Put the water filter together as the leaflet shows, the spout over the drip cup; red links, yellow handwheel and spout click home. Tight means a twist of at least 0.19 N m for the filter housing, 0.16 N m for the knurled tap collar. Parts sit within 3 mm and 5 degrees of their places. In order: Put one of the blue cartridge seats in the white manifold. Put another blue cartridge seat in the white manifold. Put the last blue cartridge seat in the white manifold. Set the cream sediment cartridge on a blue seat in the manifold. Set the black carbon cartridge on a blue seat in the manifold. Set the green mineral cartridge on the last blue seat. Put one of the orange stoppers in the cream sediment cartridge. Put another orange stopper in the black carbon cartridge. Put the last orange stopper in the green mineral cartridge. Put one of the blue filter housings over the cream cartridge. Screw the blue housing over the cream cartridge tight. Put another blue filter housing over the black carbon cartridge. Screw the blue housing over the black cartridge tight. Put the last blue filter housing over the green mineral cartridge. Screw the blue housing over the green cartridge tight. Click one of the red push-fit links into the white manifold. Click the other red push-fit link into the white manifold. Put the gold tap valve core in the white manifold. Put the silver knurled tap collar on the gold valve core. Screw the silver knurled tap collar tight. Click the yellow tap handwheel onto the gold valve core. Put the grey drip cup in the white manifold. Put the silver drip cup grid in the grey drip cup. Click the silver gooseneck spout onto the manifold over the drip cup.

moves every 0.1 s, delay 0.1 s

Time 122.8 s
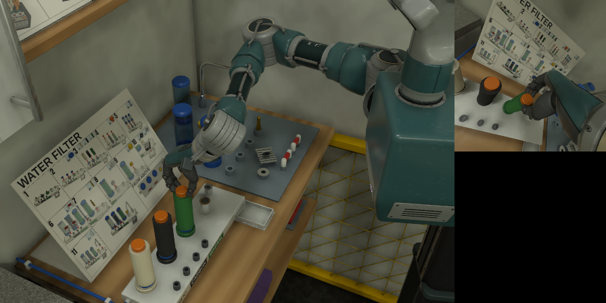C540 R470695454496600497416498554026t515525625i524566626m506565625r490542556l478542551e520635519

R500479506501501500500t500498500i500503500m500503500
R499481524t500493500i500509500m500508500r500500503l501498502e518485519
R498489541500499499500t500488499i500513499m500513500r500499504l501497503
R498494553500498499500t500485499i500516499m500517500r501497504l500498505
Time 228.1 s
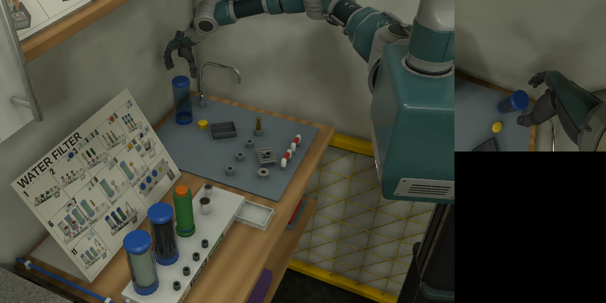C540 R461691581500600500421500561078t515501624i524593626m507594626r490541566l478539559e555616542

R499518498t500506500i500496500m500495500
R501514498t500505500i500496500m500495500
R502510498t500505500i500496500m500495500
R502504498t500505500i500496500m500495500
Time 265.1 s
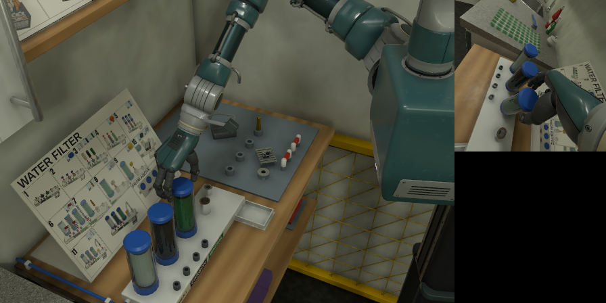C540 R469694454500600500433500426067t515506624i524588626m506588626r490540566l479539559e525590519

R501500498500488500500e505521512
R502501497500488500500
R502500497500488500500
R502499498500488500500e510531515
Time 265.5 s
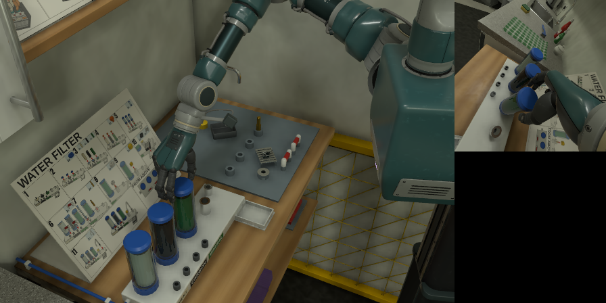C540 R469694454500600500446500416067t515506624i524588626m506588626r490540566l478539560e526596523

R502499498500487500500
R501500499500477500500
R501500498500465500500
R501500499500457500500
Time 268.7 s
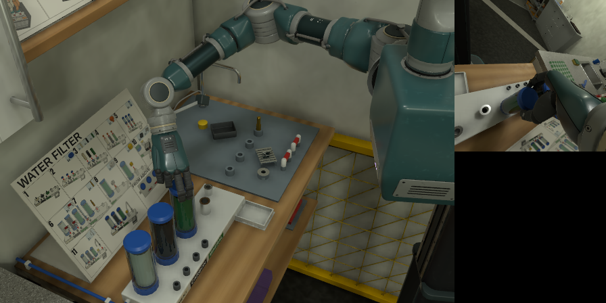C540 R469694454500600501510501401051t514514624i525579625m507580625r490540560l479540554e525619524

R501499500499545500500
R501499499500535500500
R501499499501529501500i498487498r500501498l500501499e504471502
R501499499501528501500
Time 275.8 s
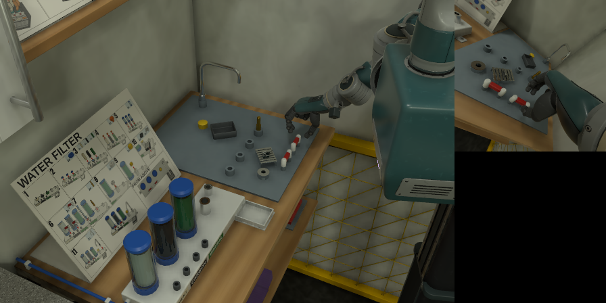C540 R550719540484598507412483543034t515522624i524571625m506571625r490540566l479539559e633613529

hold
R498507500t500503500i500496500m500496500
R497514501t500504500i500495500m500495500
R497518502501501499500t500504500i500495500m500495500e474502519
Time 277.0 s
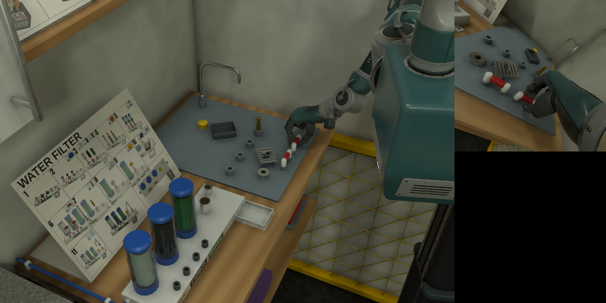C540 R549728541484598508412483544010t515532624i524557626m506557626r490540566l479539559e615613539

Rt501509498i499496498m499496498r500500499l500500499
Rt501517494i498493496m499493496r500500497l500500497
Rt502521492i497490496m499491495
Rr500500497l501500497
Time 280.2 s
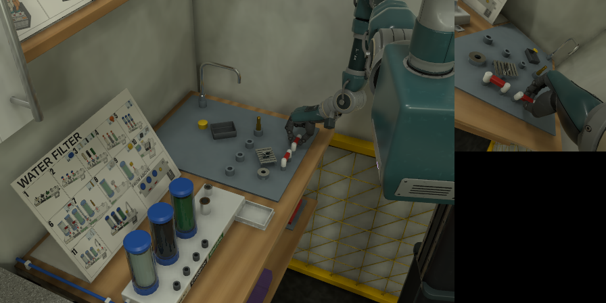C540 R549728541484598507412483544007t515534624i523556626m507556625r490542556l478542551e591606545

hold
R500488499
R499475498
R493462495
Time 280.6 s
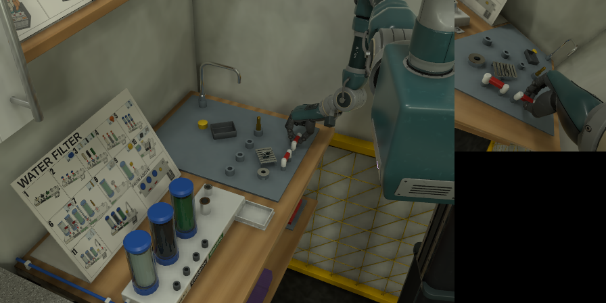C540 R549725541484598508412483544007t515534624i523556626m507556625r490542556l478542551e591605545

R484458490
R471463483
R459472477500500499500
R453479473
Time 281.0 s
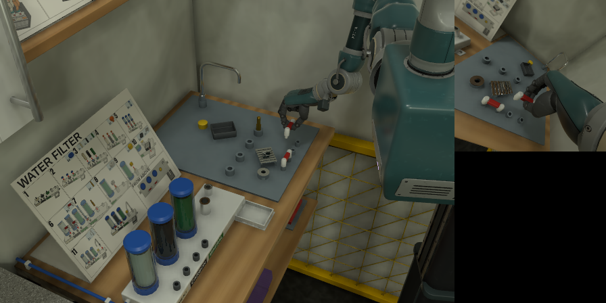C540 R537708535485599508412483544007t515534624i523556626m507556625r490542556l478542551e591590542

R452482472
R452484471499499500500
R453484470
R454483468
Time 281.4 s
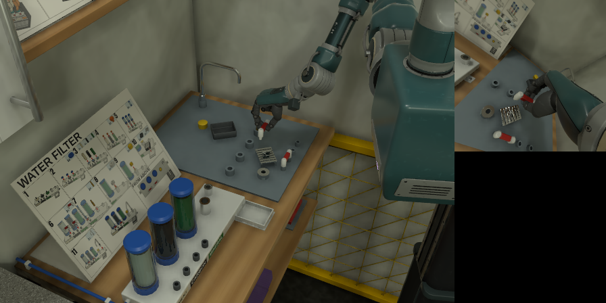C540 R520702525486599507411484544007t515534624i523556626m507556625r490542556l478542551e589593543

R455482467500500499500
R456482465
R458482463
R461482461
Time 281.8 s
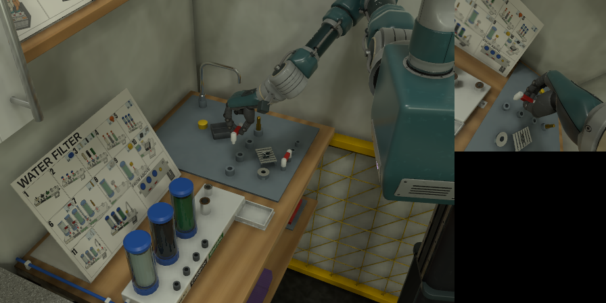C540 R499694509487599507412486544007t515534624i523556626m507556625r490542556l478542551e587622545

R463482460500500500500i499490496r500501499
R465482457
R467482454500499500500e450556472
R471482452500499499500e445542469
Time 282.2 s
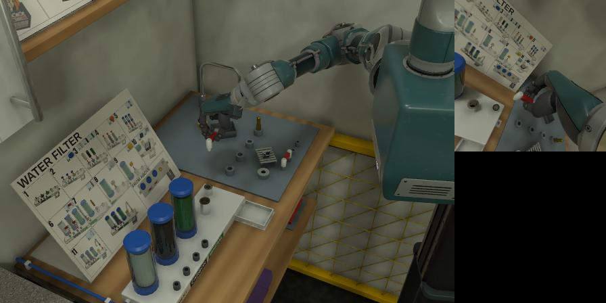C540 R484686491488599506411486544007t515534624i524555626m507556625r490543556l478542551e570653536

R475482451e443532465
R480482449e445526463
R484482447500500500500e447519461
R488482446e450513458
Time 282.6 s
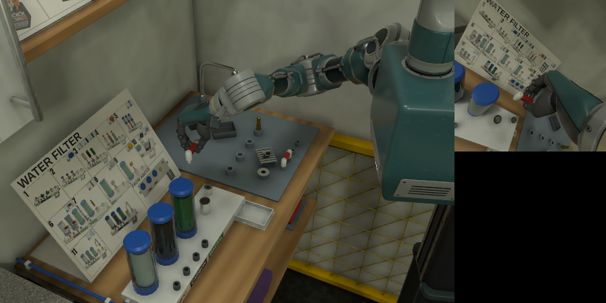C540 R474679470489599506411488544007t515534624i524555626m507556625r490543556l478542551e546665519

R492483446499500499500e454508457
R495485449e457494467
R497487454e453464487
R498488456e450440496
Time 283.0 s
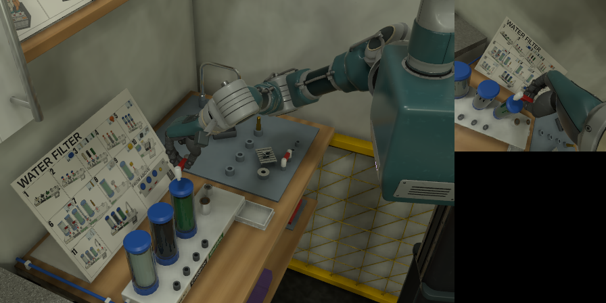C540 R472673449490599505411489544007t515534624i524555626m507556625r490543556l478542551e527661506

R498488453500500499500e449434487
R497491447499500498500e455447471
R497500444e464464461
R498515449e474474463
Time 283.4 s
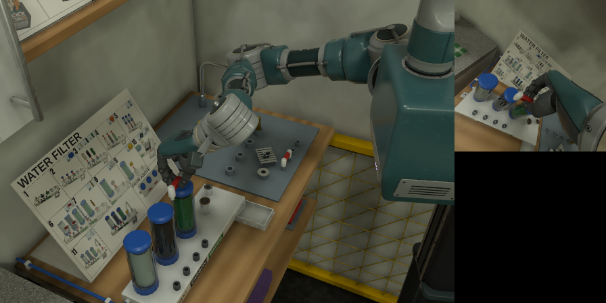C540 R470670428491599505411490544007t515534624i524555626m507556625r490543556l478542551e508639495

R499534463e483481472
R499547479499500499500e492494483
R500554491e500511492
R501556497e506524496
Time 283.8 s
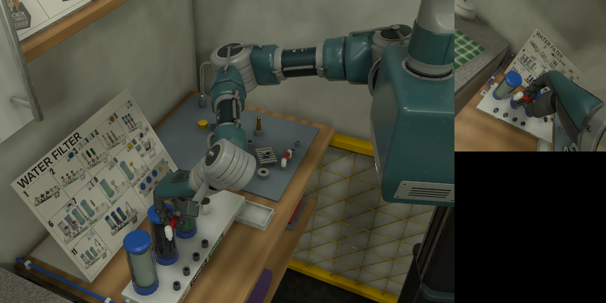C540 R469688417492600505411490545007t515534624i524555626m507556625r490543556l478542551e503636486

R502556499e508527497
R501552499e508525496
R501545499e507521495
R501535499e506516496
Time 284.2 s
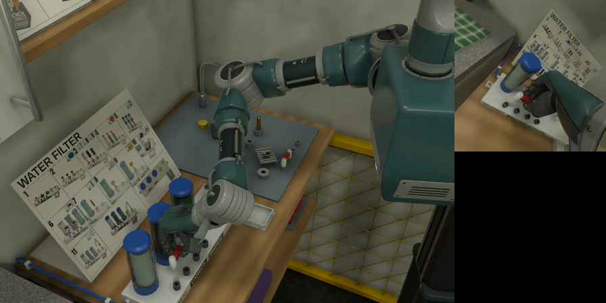C540 R469708417492600504411491544007t515534624i524555626m507556625r490543556l478542551e506644485

R501523499
R501513499
hold
hold
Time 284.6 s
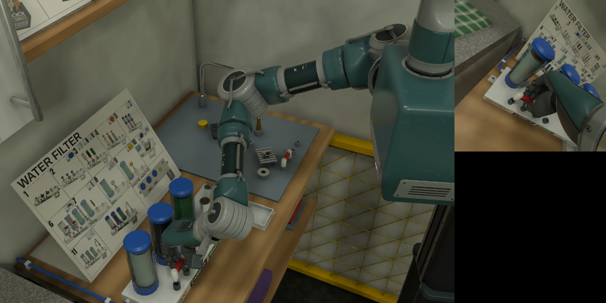C540 R469717417492600504411491544007t515534624i524555626m507556625r490543556l478542551e508650483

hold
hold
Rt503521492
hold
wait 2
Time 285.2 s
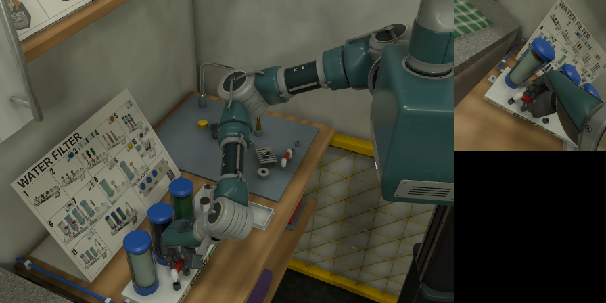C540 R469717417492600504411491544007t516534624i524555626m507556625r490543556l478542551e508650483

hold
R502500499
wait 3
R502503499500501501500
R503506500499502501500
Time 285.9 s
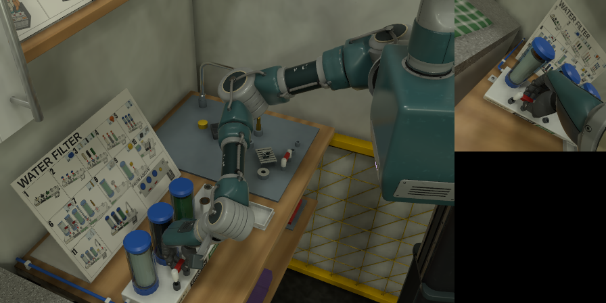C540 R470717417491600504411490544007t516534624i524555626m507556625r490543556l478542551e508650483

R503508500
R502507500
R501506499500500501500
R501506498
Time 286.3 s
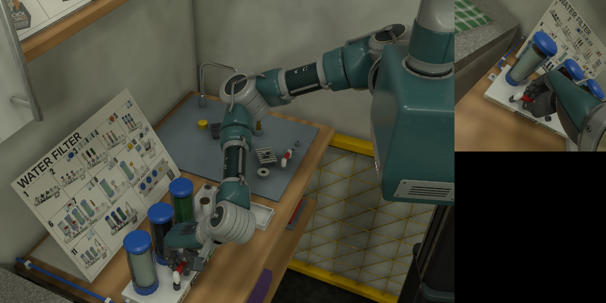C540 R470720417491600503412490546007t516534624i524555626m507556625r490543556l478542551e509652483

R501507498
R502507499
R501504499
hold
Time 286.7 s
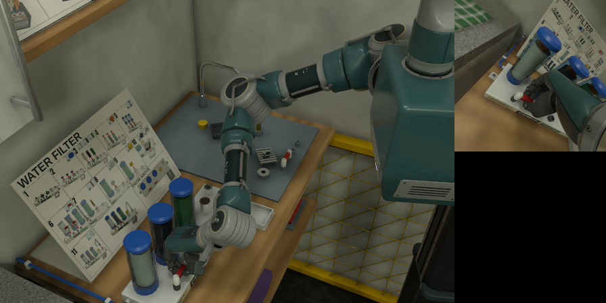C540 R470722417490599503412490546007t516534624i525556626m507556625r490543556l478542551e510653483

hold
hold
R501504499t505532485i496484493m498484492r500500501l500500501
R502508499t507543475i494478489m498479487
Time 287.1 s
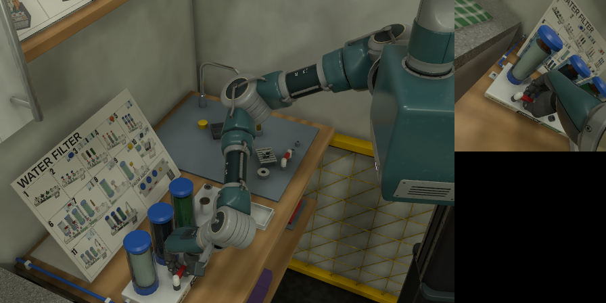C540 R470723417490599503412490546007t516534624i525555625m507556625r490543556l478542551e510654483

R502510499t507543474m497478487e500502498
R501512499500500499500t507544474i493477488m497477486
Rt506543474i493476488r500500499
Rl500500499
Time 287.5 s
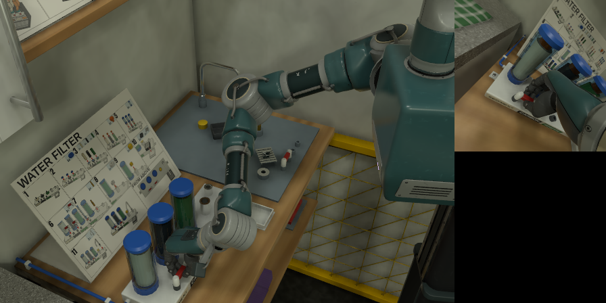C540 R470724417489599503412489546005t515535624i525555625m506556625r490543556l478542551e509653482

R502511499
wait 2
R502506499
R502501499
R502499499
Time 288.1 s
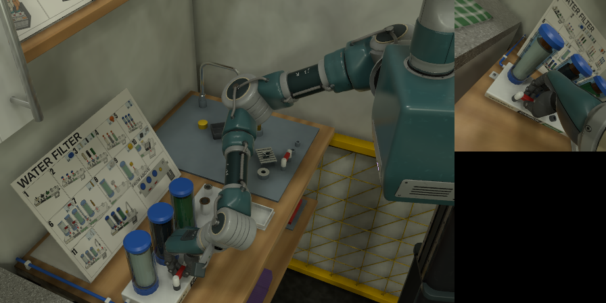C540 R470723417490599503412490546006t515535623i524555626m506556625r490543556l478542551e509654482

R502498499
R502498499
hold
hold
R502498499500501500500t503524490i497487495m499488494
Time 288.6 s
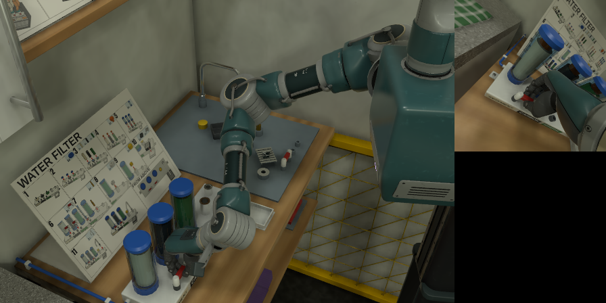C540 R470723417490599503412490546006t515535624i524555626m506556625r490543556l478542551e509653483

R502498499500502500500t499500500i500499500m500499500
R502498498500503500500t500499500i500501500m500501500
R502496498t500499500i499501500
R501486498500501500500t500499499i499502499m500501499
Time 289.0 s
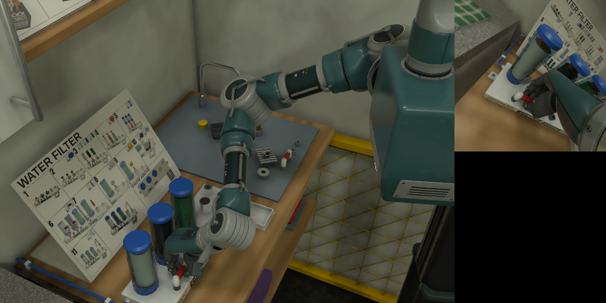C540 R470723417490599503413490549011t515533624i525558626m507559626r490543556l478542551e509654482

R501474499t500497500i499501499m500501499e494487503
R501463499t500493500i500508499m500507499r500500503l501499503e492481505
R500457500t500495501m500507500r500499503e492479505
R500458499t500498501i500505500r500498507l501498506e493481504
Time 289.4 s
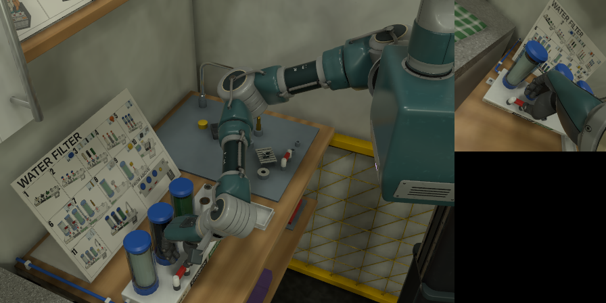C540 R470711417490599503413490549019t515529624i524563625m507563625r490542557l478541552e507649483

R500464499r500499504l500499504e494483503
R501474499r500500504l500500503
R501484499r500500502l500500502
R501493499r500500502
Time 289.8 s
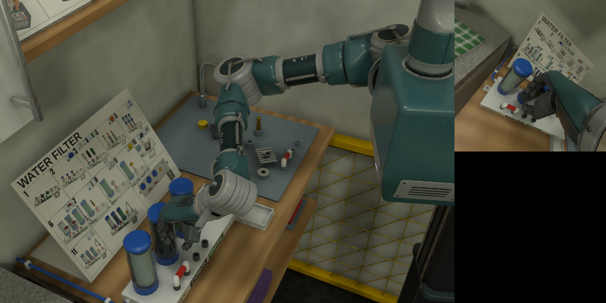C540 R470697417490599503413490549023t515528625i524566625m507566625r490541563l478540557e505642485

Rr500500502
Rl500500501
Rr500499501
R501498499t500498500i500502500m500502500r500499501
R501488499t500495500i500505500m500505500l501499501
R501475501
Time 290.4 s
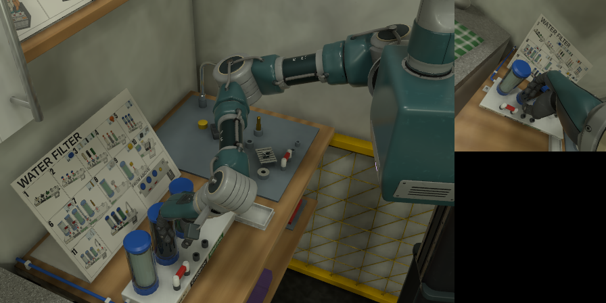C540 R470696417490600503413490549025t515527625i524567625m507567625r490540566l478540559e505641485

R501462507e496477508
R502457515501500500500e497469516
R503463530e505472530
R504476543e515481542
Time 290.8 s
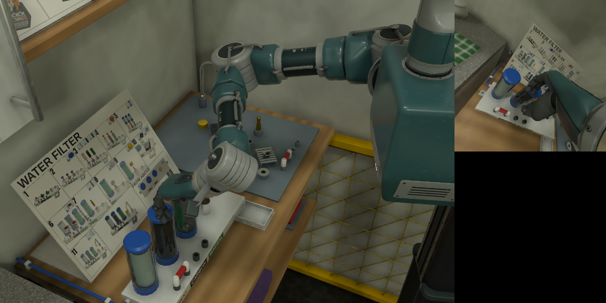C540 R470682420490599503414490549033t515523625i524571625m507571625r490540566l479539560e504633489

R504492551e524490550
R504504553501499501500e530496550
R505511553e535499549
R507513551e538498546
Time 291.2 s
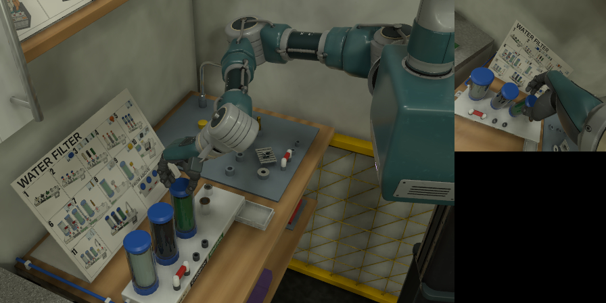C540 R471678444489599504413489548033t515523625i524571625m507571625r490540566l479539560e516628513

R509514551e542498543
R512514551501499501500e547497542
R515514550e550497538
R518514549e552495534
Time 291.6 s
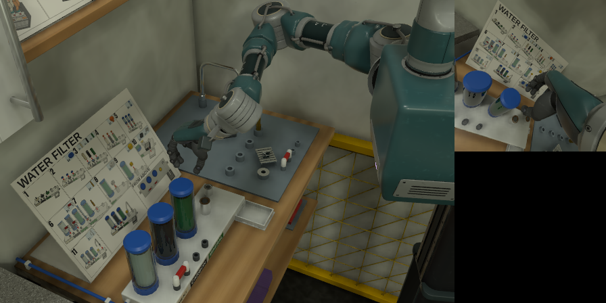C540 R475684466488599505413488547033t515523625i524571625m507571625r490540566l479539560e535627531

R521515547501500501500
R524515546
R529515543
R533515541501499501500
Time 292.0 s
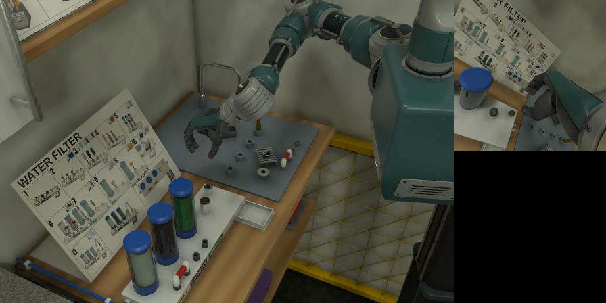C540 R482690484488599506413486547033t515523625i524571625m507571625r490540566l479539560e552625540

R538515537
R542515533
R545514528500500501500
R547514524
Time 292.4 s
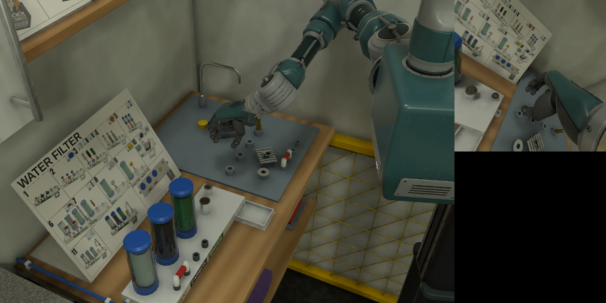C540 R500697503487599506412485546033t515523625i524571625m507571625r490540566l479539560e582619546

R549514521501500501500
R550514520
R550513519501499501500e547478490
R550513519
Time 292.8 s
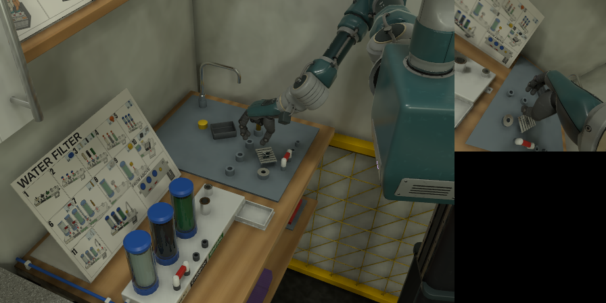C540 R518702511485599507412484545033t515523625i524571625m507571625r490540566l479539560e597613544

R548515519
R544519518
R530524512e503495499
R515527506e481506507
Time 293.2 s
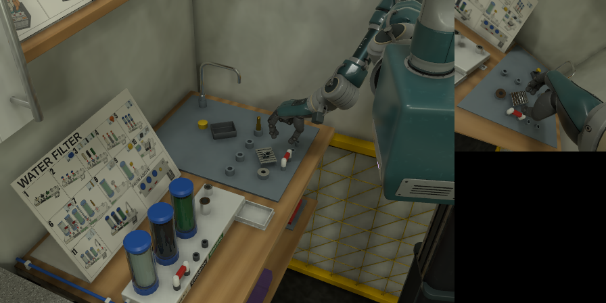C540 R538709520484598508412483544033t515523625i524571625m507571625r490540566l479539560e612605540

R503523501e475511509
R499516499501500500500e480510507
R499507499
hold
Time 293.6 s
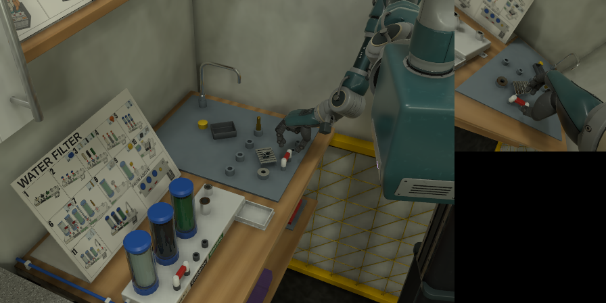C540 R542718521484598508412482544033t515523625i524571625m507571625r490540566l479539560e603609543

hold
hold
R500500499
hold
